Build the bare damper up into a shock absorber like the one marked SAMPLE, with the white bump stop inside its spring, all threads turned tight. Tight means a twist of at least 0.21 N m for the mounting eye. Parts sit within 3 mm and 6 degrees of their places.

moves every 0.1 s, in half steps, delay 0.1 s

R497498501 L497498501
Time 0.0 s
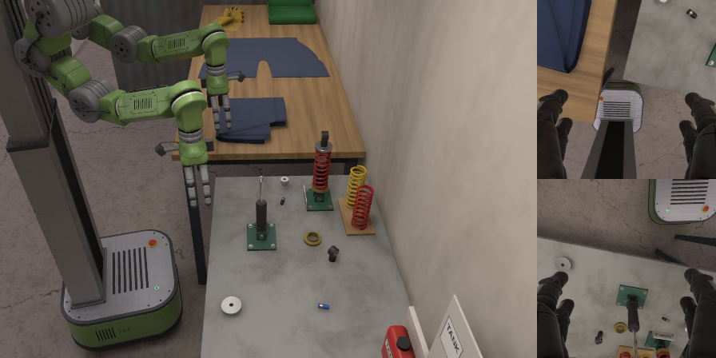C539 R451694484500600500474500596126t518426647i518574647m482574647r482426647e383649516 L457694573500600500526500403126t518574647i518426647m482426647r482574647e387646600

R513494505501506498500t500506500i500494500m500494500r500506500 L494496519
R537486509500516494500t500512500i500489500m500489500r500511500 L488492545500498500500
R565478516501530487500i500489500m500489500r500511500 L481490579500496500500
R592470523501540481500t500509499i500489499m500489499r500511499 L475486609500494500500
R609472525501546477500t500506500i500489500m500489500r500511500 L470482626499494502500
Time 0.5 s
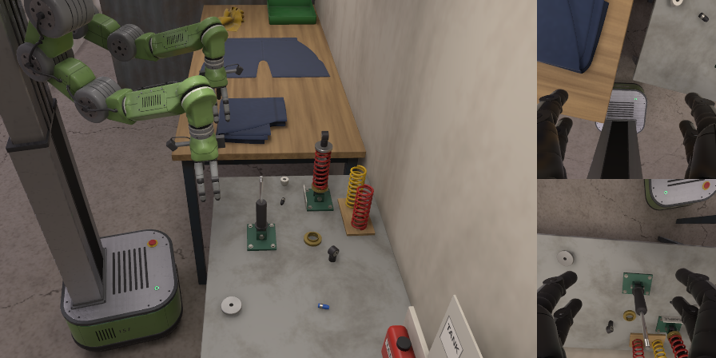C539 R462691486506600500490500599109t518438647i518563647m482563647r482437647e387648514 L455692586500600500528500404126t518574647i518426647m482426647r482574647e383646605

R614478527499548470500t500506500i500489500m500489500r500511500 L470482632501494503500
R614490527495548464500t500506500i500488500m500488500r500512500 L470482632501492503500
R610500526491546459500t500506500i500489500m500489500r500511500 L470480631501492503500
R604510525486544455500t500507500i500490500m500490500r500510500 L470480632501494503500
R600518526481542451500t500508500i500495500m500495500r500505500 L468482632501494503500
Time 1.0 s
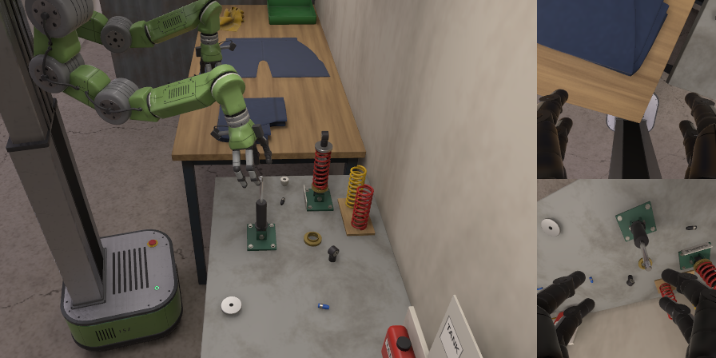C539 R493688492532594488533501594083t518447647i518546647m482546647r482454647e399649514 L447687621499600498534499406126t518574647i518426647m482426647r482574647e374644615

R596524524477540452500t500509500i500497500m500497500r500503500 L467482633501492503500
R593528525471538454500t500498500i500498500m500498500r500502500 L465482633503492503500
R589532526469536455500t500505500i500485498m500485498r500515498 L465482633503494503500
R587534525466534456500t500500499i500499500m500499500r500501500 L465482633501494503500
R575530522469528464500t500505500 L464480630502492501500
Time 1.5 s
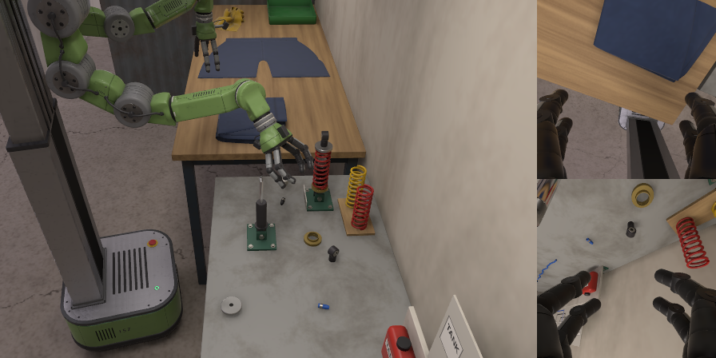C539 R520695497555568451566501575066t518454647i518536646m482536646r482464646e407656521 L439683656498600498540499408126t518574647i518426647m482426647r482574647e372639624

R555522518476520473500t500504500i500501500m500501500r500500501 L462480629503492499500
R530512510485512483500t500503500i500504500m500504500r500496500 L461480627503494499500
R509502504 L461480622503494499500
L465482602505494498500
Rr500498500 L474486574
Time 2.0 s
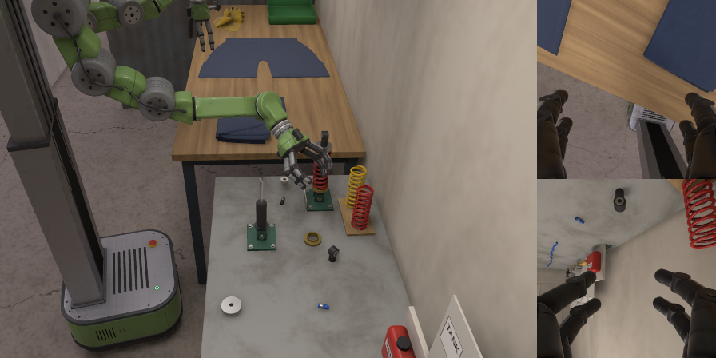C539 R531699500557550435575500566066t518459646i518541647m482541647r482460647e420655527 L430678690499600498546499411126t518574647i518426647m482426647r482574647e375633638

L485492541503498497500
L496496516
hold
hold
hold
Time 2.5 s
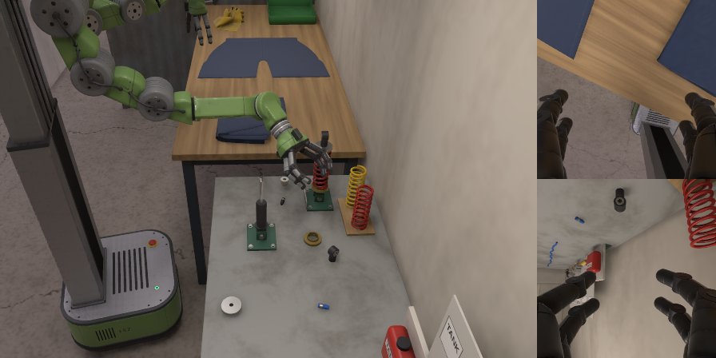C539 R531699500557550435575500566067t518459646i518541647m482541647r482459647e420655527 L427677698500600499547499412126t518574647i518426647m482426647r482574647e376632643

L496498498
hold
R494496498 L494496498
hold
hold
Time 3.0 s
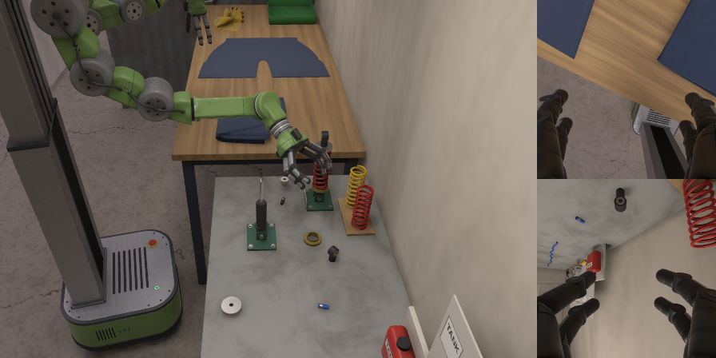C539 R531699500557550435575500566067t518459646i518541647m482541647r482459647e420655527 L427676698500600500547500412126t518574647i518426647m482426647r482574647e376632643

hold
L499500497
R498506499e504508502 L498506499e504508502
R498516499e504520502 L496516498e504520502
R498528499e502532501 L496528498e504530502
R498538499e502540501 L498538499e504540502
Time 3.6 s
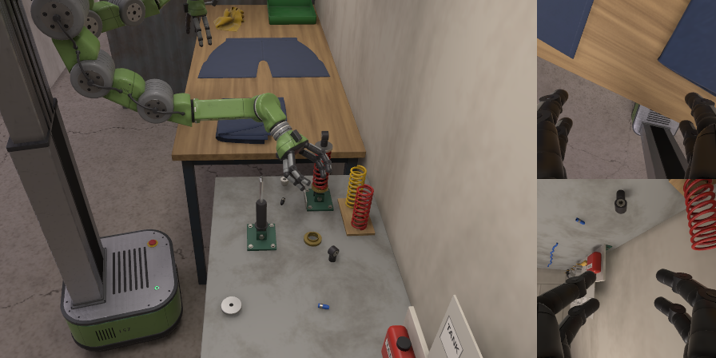C539 R531701500557550435575500566067t518459646i518541647m482541647r482459647e420657527 L427678698500600500547500412126t518574647i518426647m482426647r482574647e376634643

R498548499e504546502 L499548497e504548502
R498556499e504546502 L499556497e502552501
R499554497e504546502 L498554499e502552501
R497548497e504544502 L498548499e504548502
R498538499e502542501 L498538499e504542502
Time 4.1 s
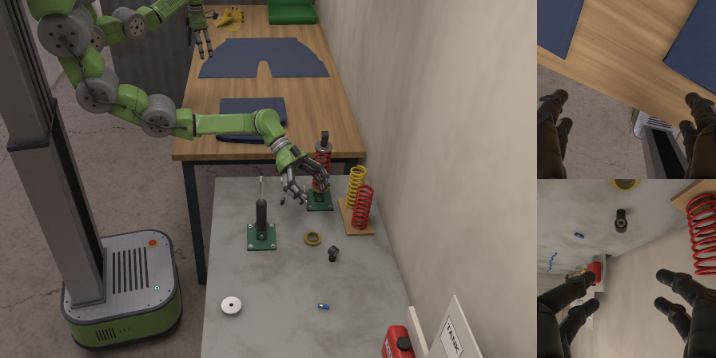C539 R531715500557550435575500566067t518459646i518541647m482541647r482459647e420669527 L427692698500600500547500412126t518574647i518426647m482426647r482574647e375647643

R498542499e504542502 L497540497e504542502
R498544499e504542502 L497542497e504544502
R498542499e504542502 L498542499e504544502
R498538499e502542501 L498540499e504542502
R498540499e502542501 L498542499e504542502
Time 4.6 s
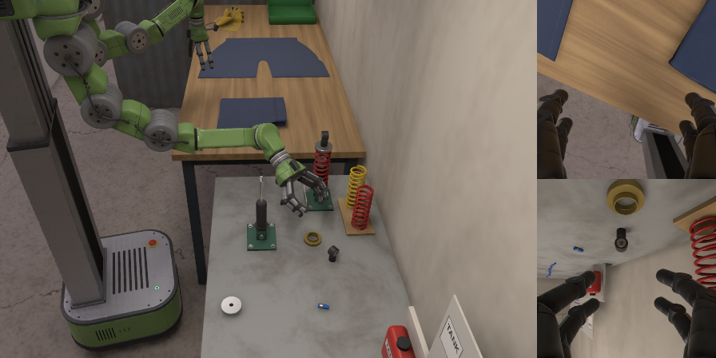C539 R531726500557550435575500566067t518459646i518541647m482541647r482459647e420681527 L427704698500600500547500412126t518574647i518426647m482426647r482574647e375659643

R499542497e504542502 L499540497e504542502
R499542497e504542502 L499540497e504542502
R498540499e502542501 L498540499e504542502
R498538499e502542501 L498540499e504542502
R498532499e502540501 L498532499e504536502
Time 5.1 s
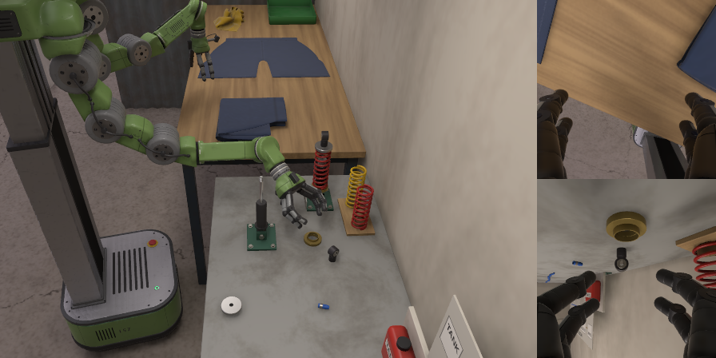C539 R531738500557550435575500566067t518459646i518541647m482541647r482459647e420693527 L427716698500600500547500412126t518574647i518426647m482426647r482574647e375670643

R498520499e502532501 L498520499e504526502
R496508498 Le504512502
hold
hold
hold
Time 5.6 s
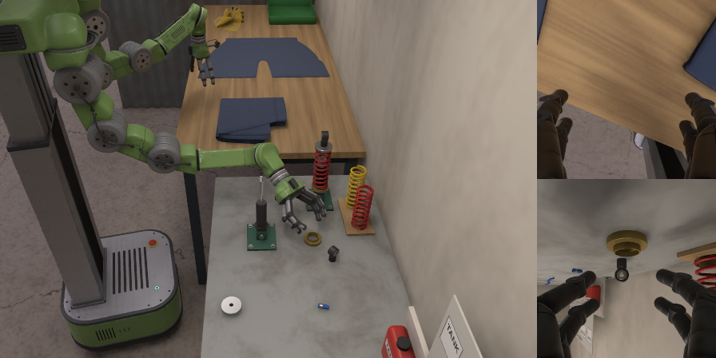C539 R531743500557550435575500566067t518459646i518541647m482541647r482459647e419700527 L427720698500600500547500412126t518574647i518426647m482426647r482574647e376676643

hold
R507522492
R512544486
R513546484
R510536487
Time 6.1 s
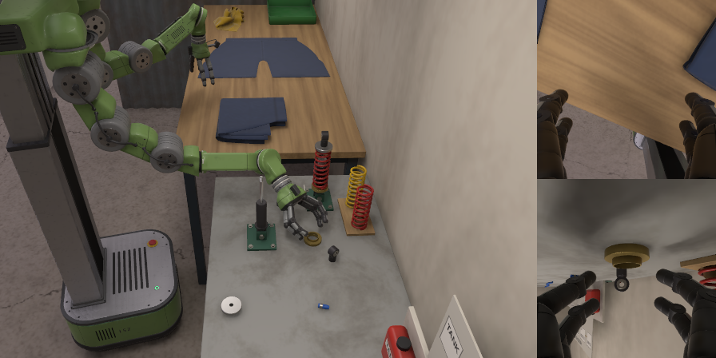C539 R532749498557550435575500566067t518459646i518541647m482541647r482459647e422699527 L427721698500600500547500412126t518574647i518426647m482426647r482574647e376676643

R506520492
hold
hold
hold
hold
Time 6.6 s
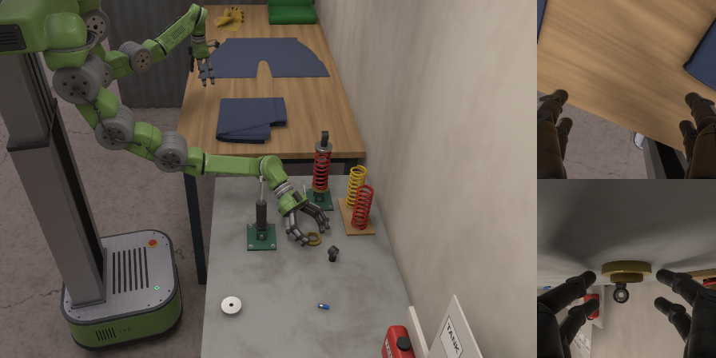C539 R534753497557550435575500566067t518459646i518541647m482541647r482458647e425698527 L427721698500600500547500412126t518574647i518426647m482426647r482574647e376676643

hold
hold
R500500500
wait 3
R496502498t500506500i500494500m500494500r500506500
R496504498t500511500i500489500m500489500r500511500
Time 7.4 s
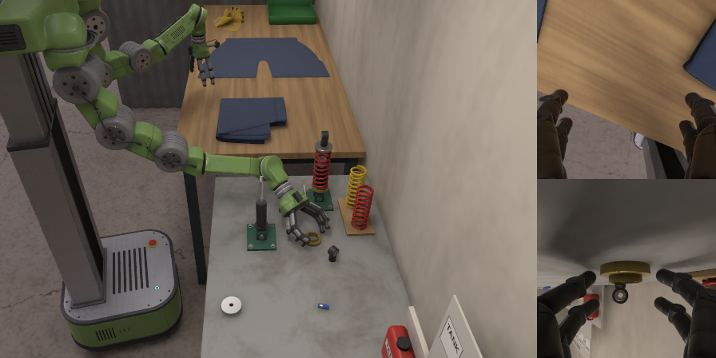C539 R534753497557550435575500566067t518459646i518541647m482541647r482459647e425698527 L427721698500600500547500412126t518574647i518426647m482426647r482574647e376676643

R496504498t500512500i500488500m500488500r500512500
R496502498t500504500i500493499m500493499r500507499
Rt500508498i500486497m500488497r500512497
Rt500514496i500477494m500481494r500519494
R498502499t500515496i500476494m500482495r500518495
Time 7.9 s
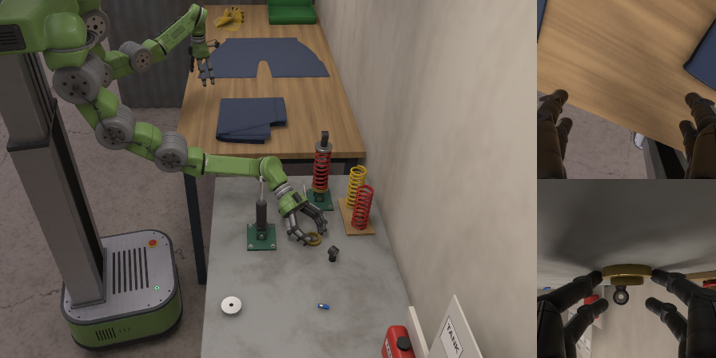C539 R534754497557550435575500566052t518467647i518534647m482529646r482471646e425698527 L427721698500600500547500412126t518574647i518426647m482426647r482574647e376676643

Rt500519496i500473493m500484496r500516496
R498498499i500472493
R496476498t500517496i500475494m500498500r500502500
R497448497501500503500t500513498i500480496m500506503r500494503
R498412495505504504500t500510498i500484497m500511504r500489504
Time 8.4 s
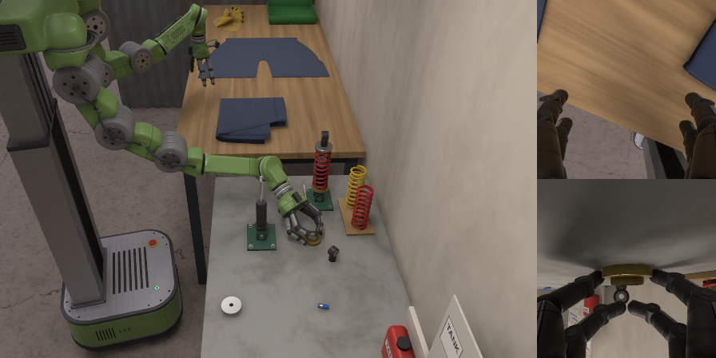C539 R533753497557551435575500566049t518468646i518534647m482508640r482492640e424699527 L427721698500600500547500412126t518574647i518426647m482426647r482574647e376676643

R490386492510506508500t500507499i500488498m500512504r500488504
R481370488511508509500t500506499i500490499m500511503r500489503
R474366485510510508500t500505499i500491499m500508502r500492502
R466366484507512505500
R456368486505514504500t500508498i500487497m500499499r500501499
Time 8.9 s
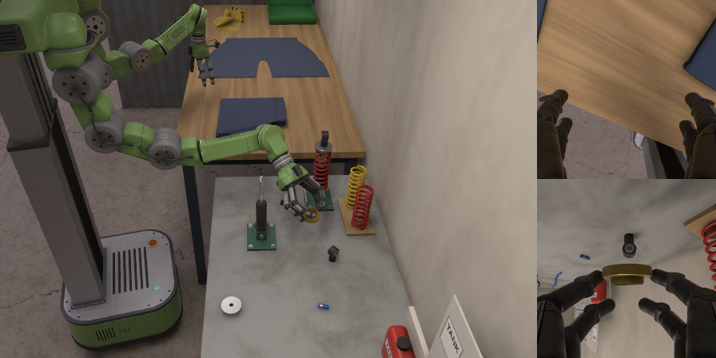C539 R530723495550559437578500562051t519468647i518534647m482523645r482477646e422694525 L427721698500600500547500412126t518574647i518426647m482426647r482574647e376676643

R440378493501516503500t500511498i500482496m500493498r500507498
R424388501496518498500t500514497i500479495m500489497r500511497
R404406513492518494500i500479495
R392426521488518493500t500513497i500481496m500496499r500504499
R398456523485518494500t500510498i500484497m500503501r500497501
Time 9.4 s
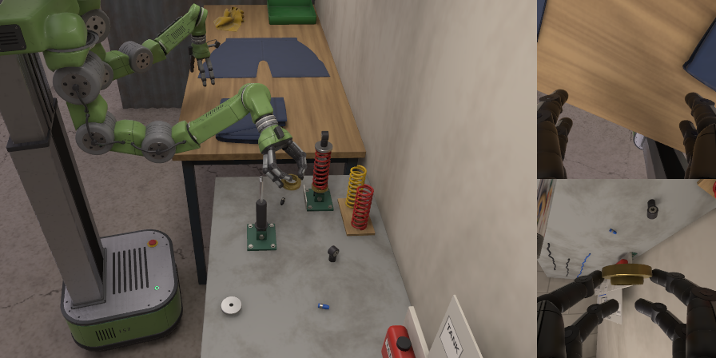C539 R512693494542558430586500552050t519468647i518534647m482516643r482484643e416689526 L427721698500600500547500412126t518574647i518426647m482426647r482574647e376676643

R416486520487516495500t500508499i500488498m500507502r500493502
R452528513493510497500t500506499i500490498m500509502r500491502
R481566503496506498500t500505499i500491499m500508502r500492502
R496586498i500492499m500506501r500494501
R498586499t500508498i500489498m500501500r500499500
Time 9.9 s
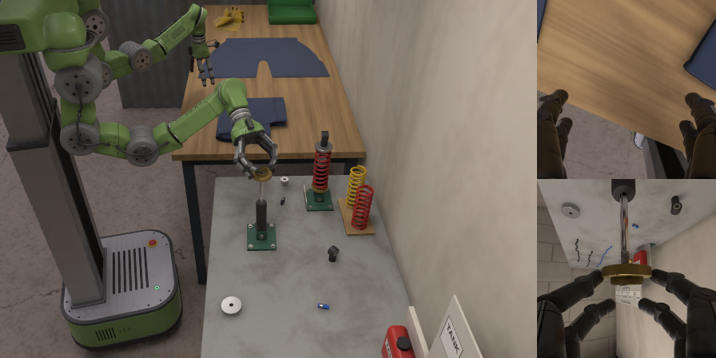C539 R494694499537550422590500543051t519467647i518534647m482523645r482477645e403695527 L427721698500600500547500412126t518574647i518426647m482426647r482574647e376676643

R498572499t500511497i500483496m500494498r500506498
R496554498t500515496i500478494m500488496r500512496
R496530498i500476494m500488497r500512497
Ri500478495m500493498r500507498
Rt500512498i500481496m500500501r500500501
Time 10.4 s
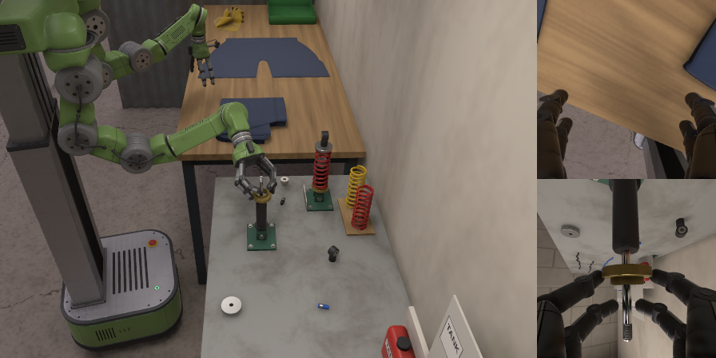C539 R494711498537550421591500542050t519468646i518534647m482516643r482484643e399700526 L427721698500600500547500412126t518574647i518426647m482426647r482574647e376676643

Rt500509498i500485497m500506502r500494502
R498500499t500506499i500489498m500510503r500490503
R498510499t500505499i501491498m500510502r500490502
R496522500i501492499m500509502r500491502
R496526498t499508499i501489498m500502500r500498500
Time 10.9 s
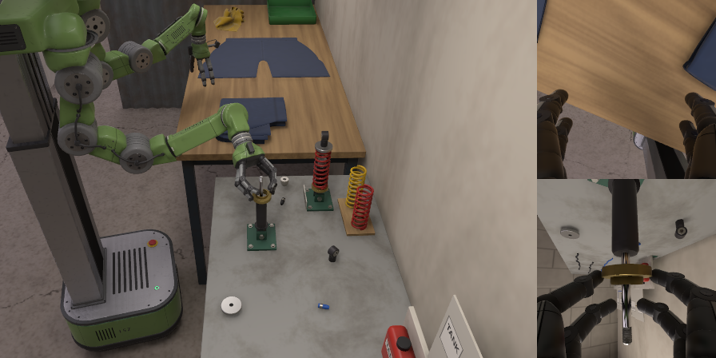C539 R494712499537550422591500542051t519467647i518534647m482521645r482479645e399700526 L427721698500600500547500412126t518574647i518426647m482426647r482574647e376676643

R498524499t499511498i501483497m500494499r500506499
R498526499t500516496i501476494m500486496r500514496
R498534499t500517495i501474493m500485495r500515495
R498554499t500515496i501478494m500493497r500507497
R498568499t500511498i501482496m500503501r500497501
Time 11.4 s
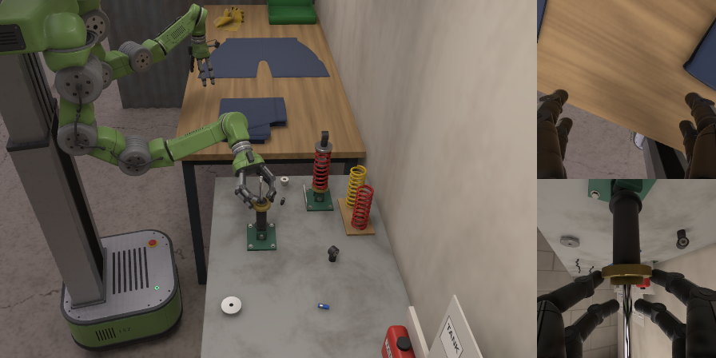C539 R494721499537550421591500542049t519468647i518533647m482514642r482486643e397702526 L427721698500600500547500412126t518574647i518426647m482426647r482574647e376676643

R498574499t500508498i501486497m500510503r500490503
R497576501t500507499i501490498m500510503r500490503
R500548500t500506499i501492499m500503501r500492502
R498526499t500508499i501489498m500503501r500497501
R496512498t500512498i501484497m500496499r500504499
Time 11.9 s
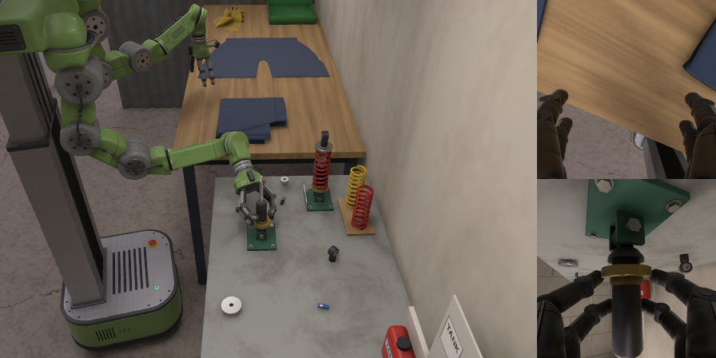C539 R494738499537550421591500542050t518467647i518534647m482522645r482478645e397705526 L427721698500600500547500412126t518574647i518426647m482426647r482574647e376676643

Rt500515497i501479495m500492498r500510497
Rt500514497
Rt500512497i501482496m500497499r500503499
Rt500508499i501488498m500501501r500498501
R498500499t500503499i500496499m500501500r500499500
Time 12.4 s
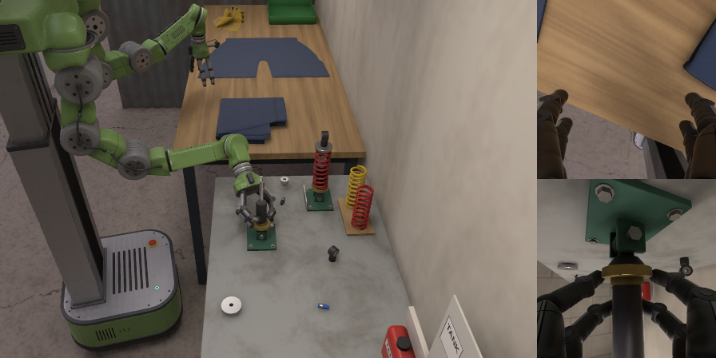C539 R494739499537550422591500543050t518468647i518534647m482518644r482483644e397705526 L427721698500600500547500412126t518574647i518426647m482426647r482574647e376676643

Rt500499500i500501500
R498498499t500499500i500501500m500501500r500499500
Rt500498500i500502500m500502500r500498500
R497498501t500498500i500502500m500503500r500497500
Rt500494500i500505500m500508501r500491501
Rt500492500i500508500m500517502r500482502
Rt500495500i500505500m500517502r500482503
Ri500501500
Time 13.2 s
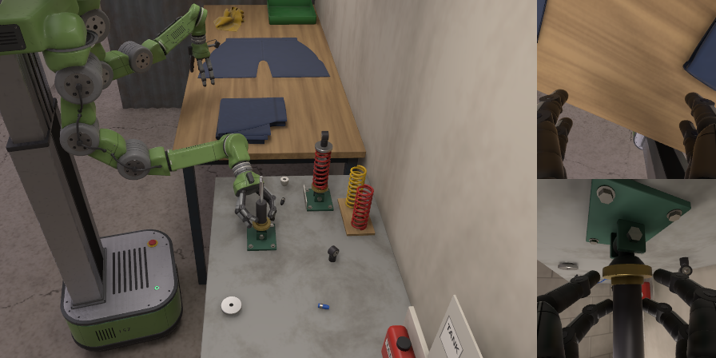C539 R493739499537550422591500543063t518461647i518540647m482526645r482474644e396705526 L427721698500600500547500412126t518574647i518426647m482426647r482574647e376676643

Rt500501500i500498500m500507501r500493501
R494498508
R487496527r500498500
R480494544500496500500m500501500
R481494557502490501500
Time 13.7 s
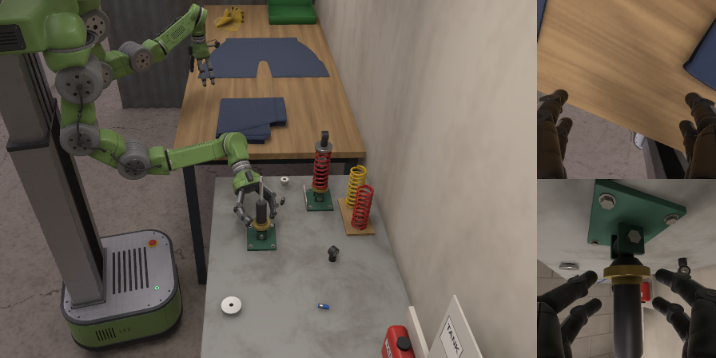C539 R492739502537550422590500543065t518460647i518541647m482539647r482461646e396705526 L427721698500600500547500412126t518574647i518426647m482426647r482574647e376676643

R494496573504478502500
R516500593503464503500
R533502604505456504500
R542506608505452504500
R546506610505450504500
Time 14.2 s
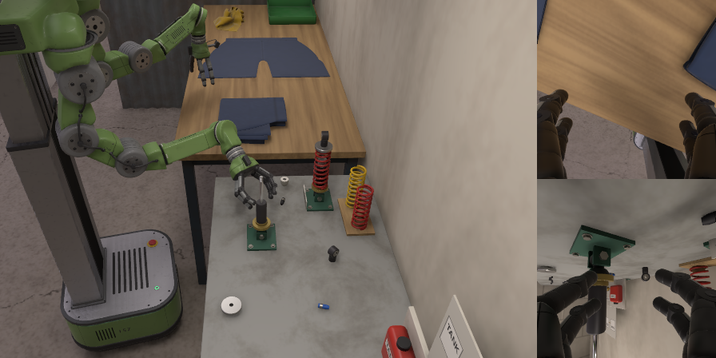C539 R494739524554553434577501564065t518460647i518540647m482540647r482460646e393705529 L427721698500600500547500412126t518574647i518426647m482426647r482574647e376676643

R543506611505448504500
R540504609505448504500
R539504605505450504500
R535502590505458504500
R525502566503468503500
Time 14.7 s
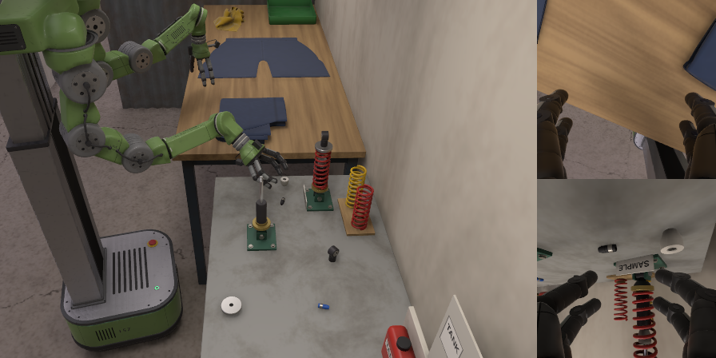C539 R506740555575557466541501591065t518460647i518540647m482540647r482460646e396704533 L427721698500600500547500412126t518574647i518426647m482426647r482574647e376676643

R516500541502478501500
R507500516
hold
hold
hold
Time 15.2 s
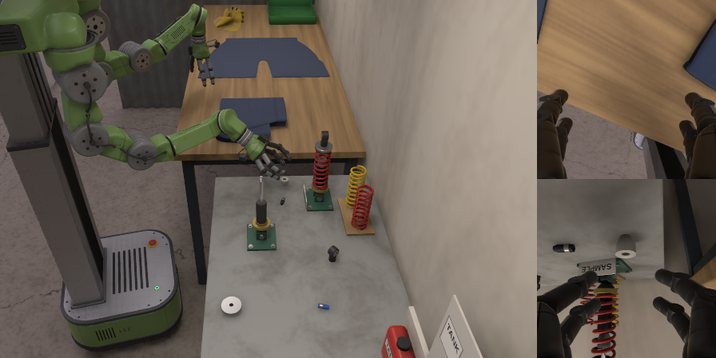C539 R510741566578559479526501597065t518460647i518540647m482540647r482460646e398704535 L427721698500600500547500412126t518574647i518426647m482426647r482574647e376676643

hold
R509522495t500506500i500495500m500494500r500506500
R516544493t500511500i500489500m500489500r500511500
R518548492t500511500i500488500m500489500r500511500
R513538495t500505499i500492499m500493499r500507499
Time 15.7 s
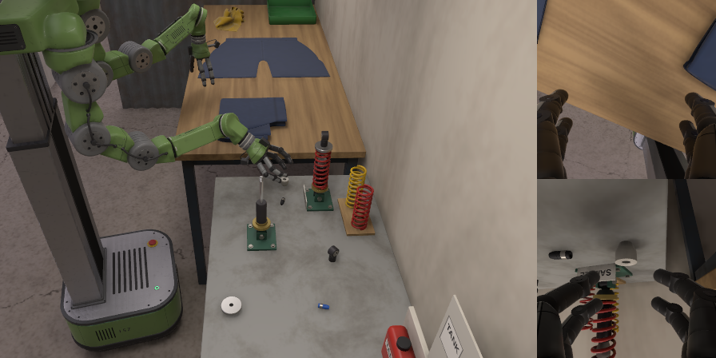C539 R512746565578559479526500597056t518465647i518537647m482536647r482464647e399704535 L427721698500600500547500412126t518574647i518426647m482426647r482574647e376676643

R506520496t500502500i500498500m500498500r500501500
Rt500503499i500496499m500497499r500503499
R499498497t500509498i500489498m500489498r500510498
Rt500502500i500497500m500497500r500503500
Rt500501501r500500501
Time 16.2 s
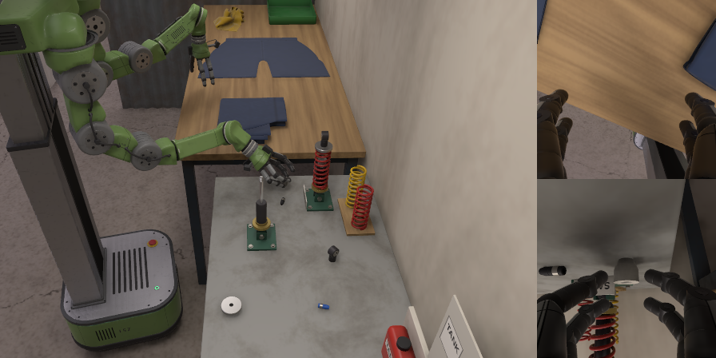C539 R514751564578558479526500597037t518474646i518526646m482527646r482473646e401705536 L427721698500600500547500412126t518574647i518426647m482426647r482574647e376676643

R498500499t500504501i500497501m500498501r500502501
Rt500510501i500494501m500491501r500509501
R498500499t500501500i500498500m500499500r500502500
R499502497t500504498i500492498m500493498r500507498
Rt500508496i500485494m500488495r500512495
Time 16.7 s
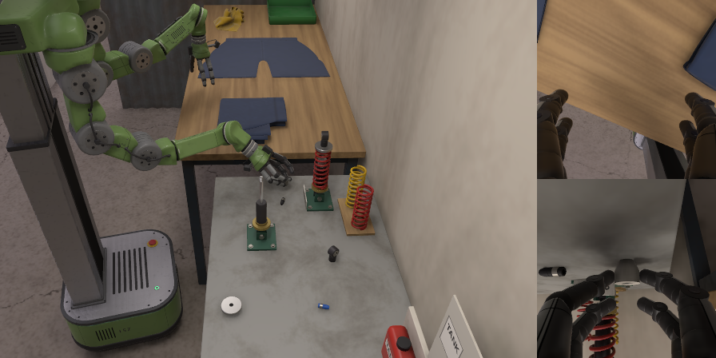C539 R514752565578558479526500597026t518480647i518522647m482519647r482480647e401705536 L427721698500600500547500412126t518574647i518426647m482426647r482574647e376676643

Rt500514495i500479492m500481493r500518493
Rm500485494
Rt500515495i500480493m500490497r500509497
R498494499m500495498
R498476499
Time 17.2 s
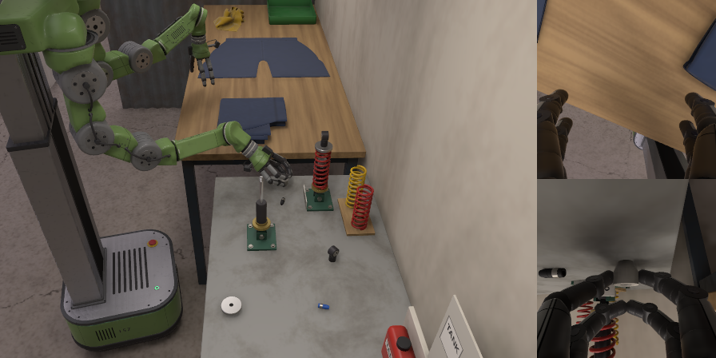C539 R514752564578559479526500597023t518481646i518519646m482506641r482493641e401705536 L427721698500600500547500412126t518574647i518426647m482426647r482574647e376676643

R498452495500504500500
R492428477500518500500
R486412455500532500500
R480408432500540500500
R476412415500542500500
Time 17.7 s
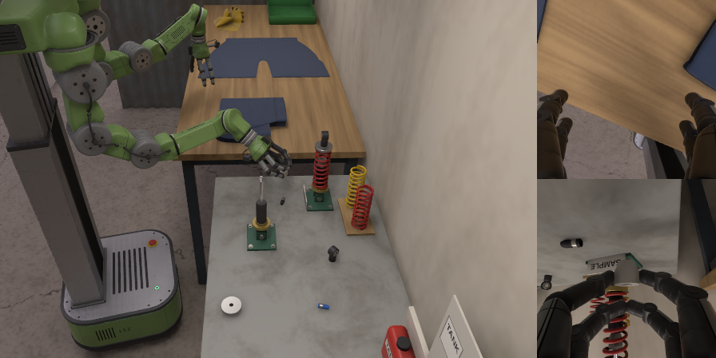C539 R513737560575558470537500593022t518482646i518520646m482506642r482493642e401702536 L427721698500600500547500412126t518574647i518426647m482426647r482574647e376676643

R474416405500542500500
R472418400499542502500
R471416402499542502500
R473414402500542500500
R472412404498542499500
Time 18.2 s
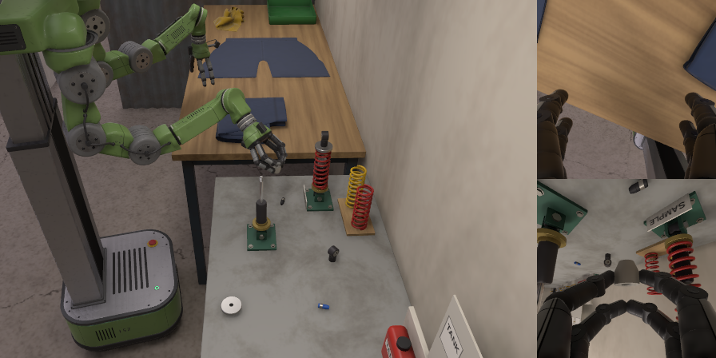C539 R505715535559559445568500573022t518482646i518520646m482506642r482493642e402697534 L427721698500600500547500412126t518574647i518426647m482426647r482574647e376676643

R474412405497542501500
R474410405499540502500
R473412407500540500500
R475428414500538500500
R479448424497534501500
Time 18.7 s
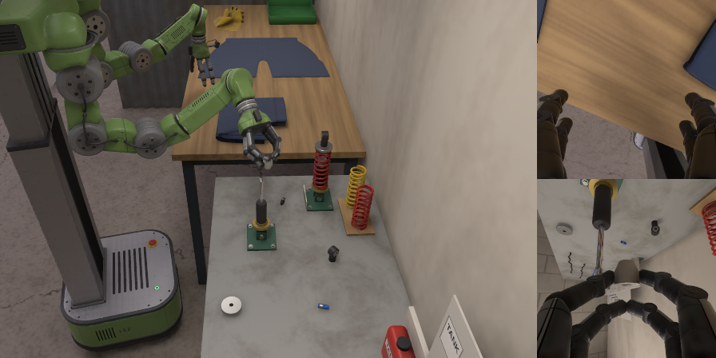C539 R498691509536559428590500544022t518482646i518520646m482506642r482493642e410689531 L427721698500600500547500412126t518574647i518426647m482426647r482574647e376676643

R486484449497526501500
R492516473500516500500
R495518487
hold
hold
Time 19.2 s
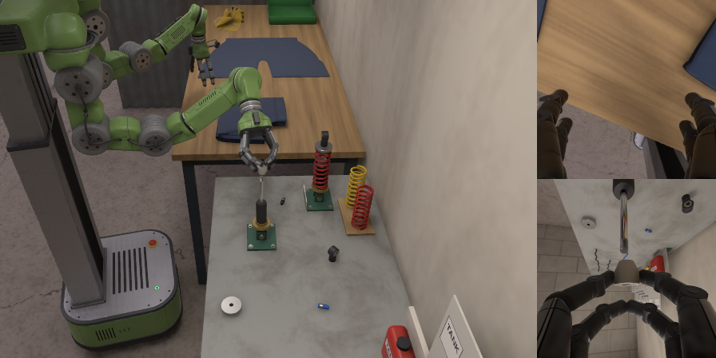C539 R494688498521559422597500526022t518482646i518520646m482506642r482493642e414686529 L427721698500600500547500412126t518574647i518426647m482426647r482574647e376676643

hold
R498510499
R498520499
R496526498
R498532499
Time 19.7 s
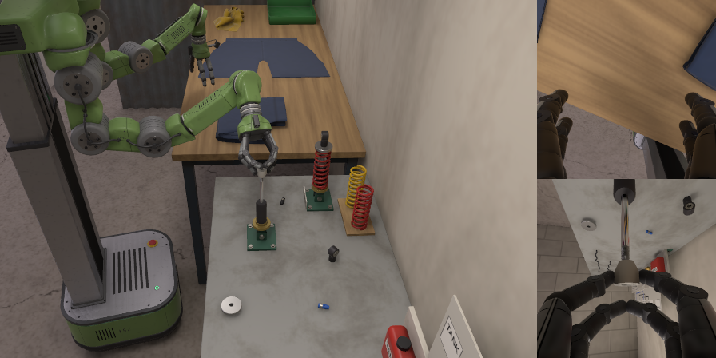C539 R494691498521559422597500526022t518482646i518520646m482506642r482493642e414687529 L427721698500600500547500412126t518574647i518426647m482426647r482574647e376676643

R498554499
R498574499
R499580497
R499578497
R498556499
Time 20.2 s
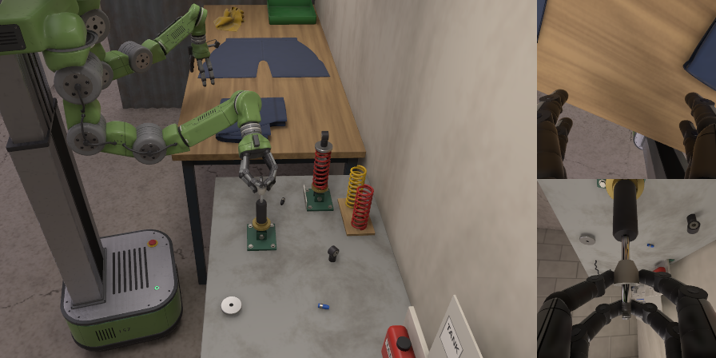C539 R494708498521559422597501526022t518482646i518520646m482506642r482493642e410692528 L427721698500600500547500412126t518574647i518426647m482426647r482574647e376676643

R498534499
R498514499
hold
hold
Rt500510496i500484494m500496498r500504498
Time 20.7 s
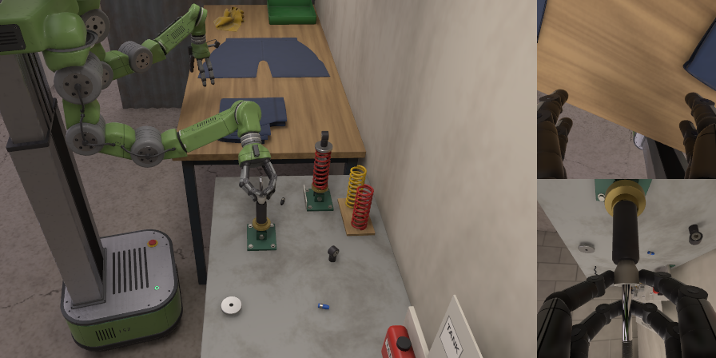C539 R494714498521559422597500526023t518481646i518520646m482506642r482493642e408695528 L427721698500600500547500412126t518574647i518426647m482426647r482574647e376676643

R499500497t500503499i500494499m500499500r500501500
R498500499t500499500i500501500m500501500r500499500
Rt500499500m500501500
Rt500498500i500502500m500502500r500498500
R498498499t500498500i500502500m500502500r500497500
Rt500494500i500506500m500509501r500491501
Rt500493500i500507500m500515503r500485503
Rt500495500i500505500m500516504r500485504
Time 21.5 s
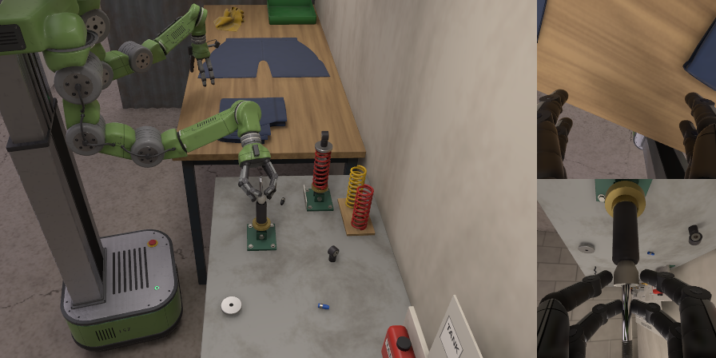C539 R494715498521559422597500526033t518476647i518525647m482511643r482487642e408695528 L427721698500600500547500412126t518574647i518426647m482426647r482574647e376676643

Rm500513503r500488503
Rr500493502
R497498507t500496500i500504500m500508501r500493501
R491496527t500495500i500505500m500507501r500493501
R483494541
